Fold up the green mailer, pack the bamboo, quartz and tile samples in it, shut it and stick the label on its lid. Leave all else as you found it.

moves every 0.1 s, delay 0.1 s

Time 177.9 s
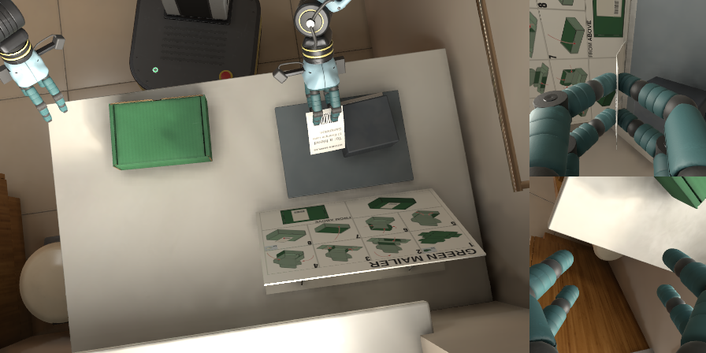C584 R386792322504591458564465431075t518455631i519546631m481546631r481454631e329751398 L527785308514570430487572569000t519505630i519493630m481493630r481504630e566701386

L438499487499502500500
L437499489499502500500
L434500491499503500500e460598490
L431501493498503500500e453577480
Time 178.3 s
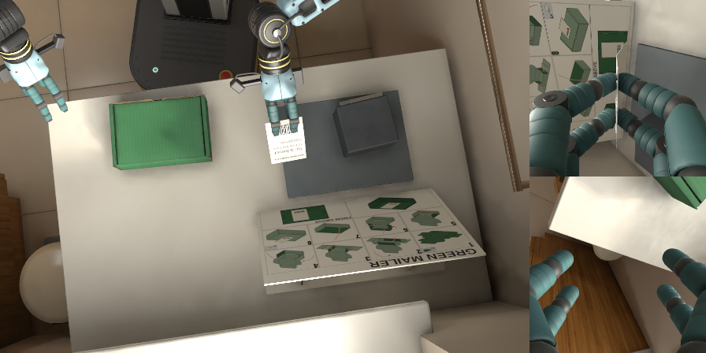C584 R386792322504591458564465431075t518455631i519546631m481546631r481454631e329751398 L506785304513569429488572568000t519505630i519493630m481493630r481504630e560740388

L430501497498503500500
L431502502498503500500
L432502507
L433504511499503501500
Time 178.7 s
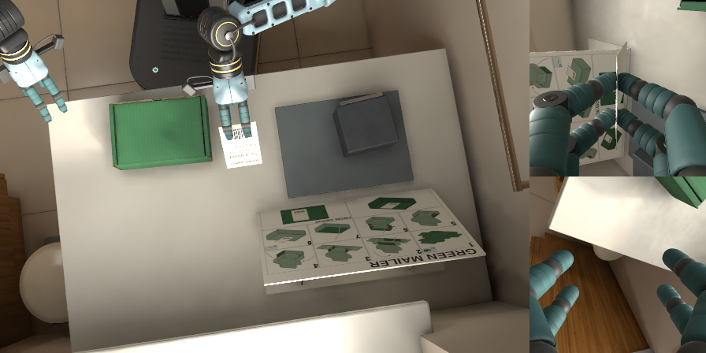C584 R386792322504591458564465431075t518455631i519546631m481546631r481454631e329751398 L482786303511568428491573568000t519505630i519493630m481493630r481504630e542760380

L433504513499503501500
L434505513e447523484
L435505513499502500500e446518484
L435504513499502500500e446514486
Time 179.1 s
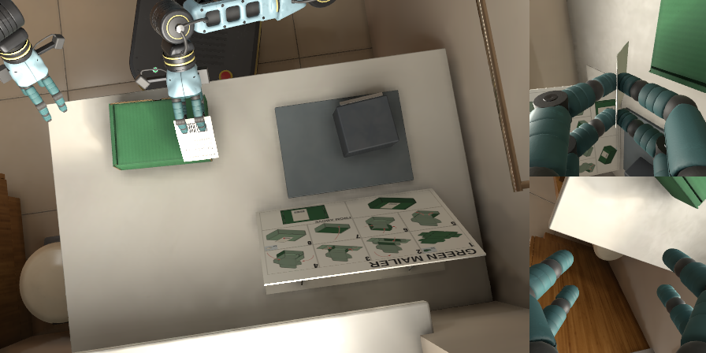C584 R386792322504591458564465431075t518455631i519546631m481546631r481454631e329751398 L456788308509567427492574567000t519505630i519493630m481493630r481504630e523769375

L435504513499503500500e445510490
L438504513e448507492
L457503510
L478501506
